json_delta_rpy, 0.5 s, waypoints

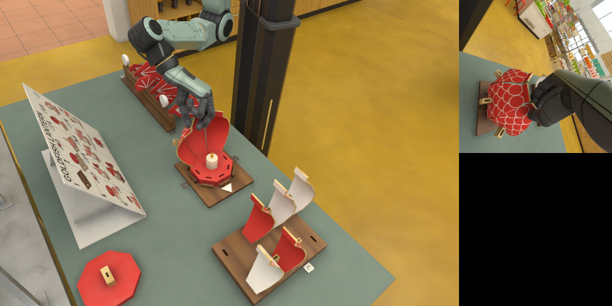R 243 305 969, 14 33 -94, -89 46 3, 12, tips 19 40 149, 31 71 150, 8 71 150, -13 51 70. Base. Camera 440 966 1584, -29 -62 -73, -93 37 6

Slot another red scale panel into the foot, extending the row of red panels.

{"arm": {"position": {"x": 0.3, "y": 0.6, "z": 16.0}, "rotation": {"roll": -0.2, "pitch": -0.1, "yaw": -0.3}, "grip": 0.13, "thumb": {"thumb_x": 0.1, "thumb_y": -1.6, "thumb_z": 0.0}, "index": {"index_x": 0.0, "index_y": 1.9, "index_z": 0.1}, "middle": {"middle_x": 0.0, "middle_y": 1.9, "middle_z": 0.1}, "ring": {"ring_x": 0.0, "ring_y": -2.7, "ring_z": 9.4}}}
